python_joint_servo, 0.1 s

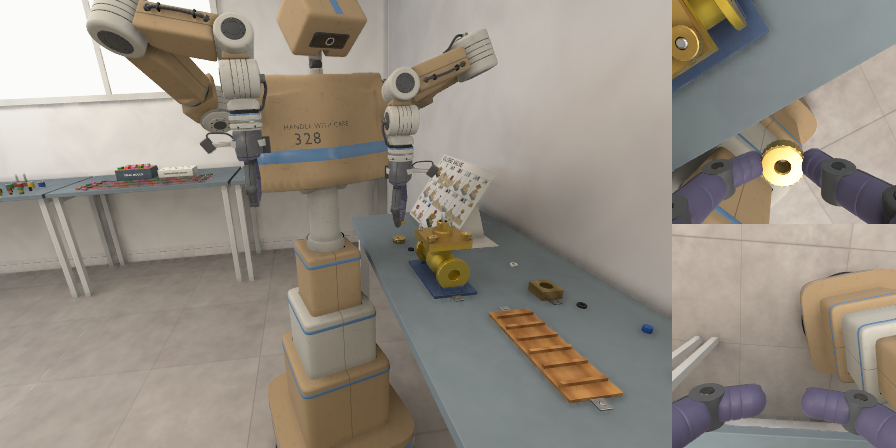R joints 132 35 -116 123 -71 27 8, 326 -249 316, 0 0 -100, -97 23 0, 18, tips 0 -18 131, 0 17 131. L joints 109 7 -107 112 -69 12 -29, 314 93 223, 0 0 -100, 73 -68 0, 19, tips 0 18 145, 0 -18 146. Torso joints 638. Base. Camera 1005 -331 504, -88 33 -34, 36 93 -5
right.servo_j([2.299, 0.614, -2.025, 2.155, -1.241, 0.475, 0.147])
right.gripper.move(0.018)
right.move_thumb(0.000, -0.018, 0.131)
right.move_index(0.000, 0.017, 0.131)
left.servo_j([1.910, 0.125, -1.865, 1.955, -1.210, 0.214, -0.501])
left.gripper.move(0.019)
left.move_thumb(0.000, 0.018, 0.145)
left.move_index(0.000, -0.018, 0.146)
torso.move(0.638)
base.move(0.000, 0.000, 0.000)

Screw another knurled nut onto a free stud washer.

right.servo_j([2.299, 0.614, -2.025, 2.156, -1.241, 0.475, 0.148])
right.move_thumb(0.000, -0.019, 0.131)
left.servo_j([1.911, 0.126, -1.865, 1.957, -1.211, 0.214, -0.500])
left.gripper.move(0.005)
left.move_thumb(0.000, -0.005, 0.133)
left.move_index(0.000, 0.018, 0.126)
base.move(-0.001, -0.001, 0.026)
